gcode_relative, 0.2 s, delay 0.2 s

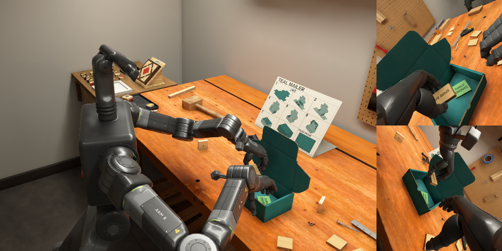R 467 -200 153, 25 -3 -97, 67 73 15, 89, tips 15 -6 124, 21 99 125, 4 99 126, -13 99 122, -28 99 105. L 529 -19 145, 3 0 -100, -99 15 -3, 30, tips 15 -22 125, 20 -67 125, 3 -67 125, -12 -66 122, -27 -89 109. Base. Camera 18 -1056 934, 20 86 -46, 97 -23 0

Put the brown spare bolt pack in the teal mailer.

T1 G91 G1 X-22.1 Y-32.9 Z11.0 A2.6 B1.2 C-7.7 S89.3
T2 G91 G1 X13.7 Y-6.8 Z-13.0 A-0.1 B0.1 C-0.1 S15.4
